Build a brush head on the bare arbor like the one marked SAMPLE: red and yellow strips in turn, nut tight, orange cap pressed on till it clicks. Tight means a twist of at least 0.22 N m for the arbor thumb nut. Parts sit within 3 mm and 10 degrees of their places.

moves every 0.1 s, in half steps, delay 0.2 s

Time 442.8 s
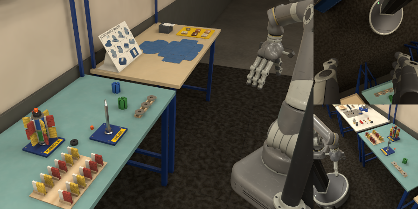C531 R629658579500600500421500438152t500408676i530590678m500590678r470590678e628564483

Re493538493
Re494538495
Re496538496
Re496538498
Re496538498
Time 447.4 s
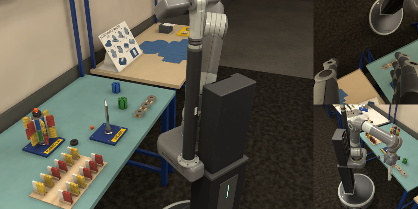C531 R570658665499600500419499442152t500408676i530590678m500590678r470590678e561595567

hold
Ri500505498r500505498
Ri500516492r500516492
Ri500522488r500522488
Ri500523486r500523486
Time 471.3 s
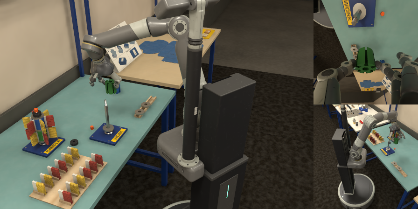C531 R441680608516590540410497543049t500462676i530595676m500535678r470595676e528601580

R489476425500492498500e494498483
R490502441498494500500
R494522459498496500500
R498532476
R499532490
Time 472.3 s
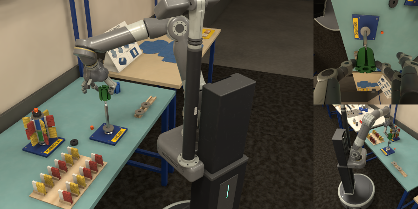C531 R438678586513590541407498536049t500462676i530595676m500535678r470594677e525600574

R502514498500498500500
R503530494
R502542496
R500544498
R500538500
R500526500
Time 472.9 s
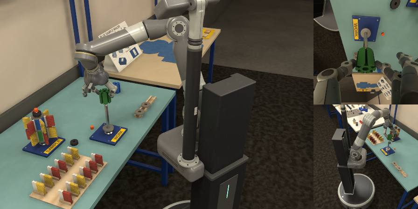C531 R438683586513590541406498535049t500462676i530595676m500535678r470594677e524600575

R500522498e497504512
R500524500e497506514
R500538500e493508515
R502552500e486510519
R500562500e482514520
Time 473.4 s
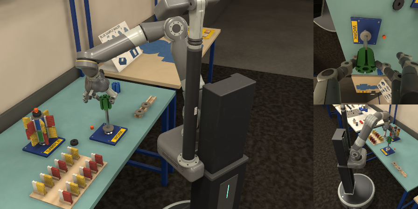C531 R438691586513590541406497535049t500462676i530595676m500535678r470594677e521602579

R500566500e480518522
R500568498e478518524
R502568498e478518524
R502562500e480518522
R500554500e482518518
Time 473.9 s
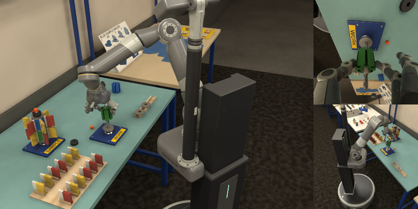C531 R438710586513590541407498535049t500462676i530595676m500535678r470594677e513608586

R500540498e487512513
R502526498
R502512500
hold
hold
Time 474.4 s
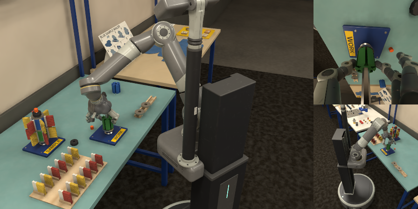C531 R438721586513590541406498535049t500462676i530595676m500535678r470594677e509611590

R500502498
Rt500515496m500476493
Rt500505499m500492498
R500504500t500499500m500501500
Rt500498500m500502500
Rt500497500m500502500
Rt500496500m500503500
R500498500t500493500i500515492m500506500r500515492
R500478500t500495500i500517491m500505500r500522487
R500456500t500497500i500517490m500503500r500522486
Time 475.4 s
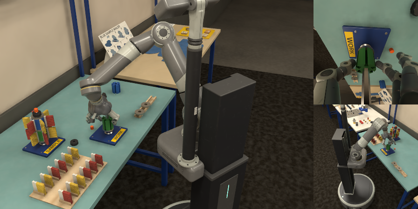C531 R438722586513590541406498535056t500459676i530595676m500539678r470594677e509612590

R502438500i500515489r500515489
R502428500i500513490r500510492e537474475
R500436500500500500500i500510492r500506495e530480479
R500454500e520484482
R500476500r500502498
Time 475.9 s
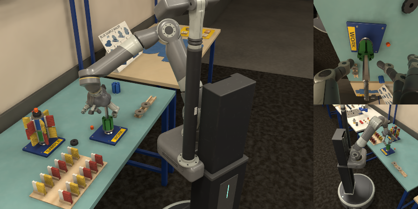C531 R438708586513590541406497535065t500455676i530619662m500543678r470621660e516606585

R500494500i500501499
hold
hold
R496506480500496500500t500504500m500496500
R490510455500492500500t500512500m500488500
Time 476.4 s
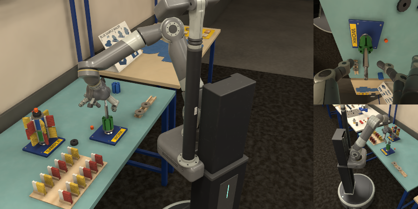C531 R438701586513590541406497535065t500455676i530624657m500543678r470624657e518604582

R485512426498484502500t500512500m500488500
R483514404496472502500t500512500m500488500
R482516392496462504500t500512500m500488500e481504490
R479516387494454503500t500502500m500499500
R479516387492452503500t500506499i500498502m500491498r500497502
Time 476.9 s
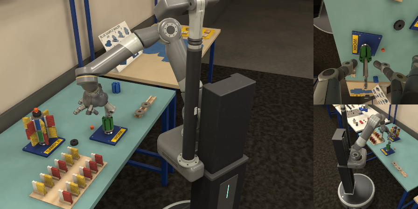C531 R435704570507591541403497522042t500466676i530624657m500531678r470625657e514605580

R479516387490452503500t500503500i500501500m500496500r500501500
R479516387490452501500t500505500e466516495
R477516387492450501500t500504500m500499501e460520494
R477518387492450501500t500507498i500498501m500490497r500497503e457522490
R476520389490452499500t500502500i500500499m500499500r500499501e453526487
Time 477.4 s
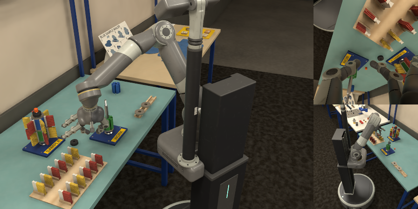C531 R429708539488593533403495478025t500474676i530625657m500522678r470625656e506608577

R474520389490452499500t500505499i500500499m500492498r500497502e449530485
R472520389490452499500t500499501i500505496m500504501r500501499e447532483
R474520391490452499500i500505496m500504501e446534479
R474522391492452497500e444538473
R472522391492452497500i500503497e445544467
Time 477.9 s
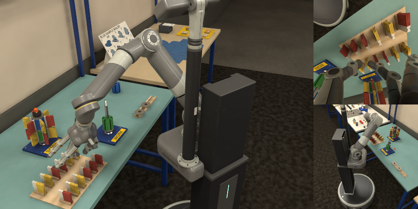C531 R422713507477596518423493436014t500479675i530619662m500516677r470623658e491616572

R472524393492454497500e447546465
R477524409492460497500e455542468
R481522430494468497500e464536472
R488526459496480500500
R494528483
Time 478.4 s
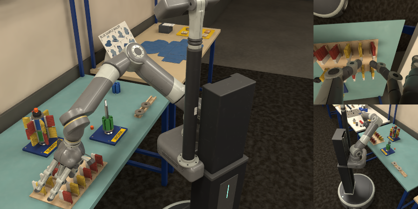C531 R415719477477597501457491410020t500477676i530624657m500521678r470625657e476628561

R498518498498498502500
hold
hold
hold
R498514500
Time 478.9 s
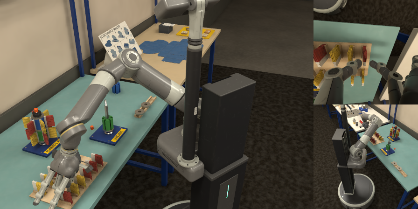C531 R413723471477597498466490407020t500477676i530624657m500521678r470625657e472632559

R496528498
R498534498
R500528500
R500516502
hold
